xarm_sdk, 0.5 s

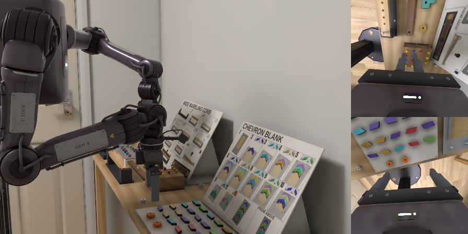R 360 -105 124, 0 0 -100, 0 -100 0, 110. L 403 325 146, 0 0 -100, 99 16 0, 19. Base. Camera 229 -1284 531, 16 97 -17, 99 -17 -1
right.set_servo_cartesian([360.5, -104.6, 123.7, 179.9, 0.1, 0.0])
right.set_gripper_position(850)
left.set_servo_cartesian([403.2, 325.4, 146.2, -180.0, -0.1, 99.3])
left.set_gripper_position(149)
base.move(0.0, 0.0, 0.0)

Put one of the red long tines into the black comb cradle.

right.set_servo_cartesian([360.5, -104.5, 123.9, 179.8, 0.1, 0.0])
left.set_servo_cartesian([448.7, 255.0, 154.0, -180.0, -0.1, 99.3])
base.move(0.1, 0.0, 0.0)
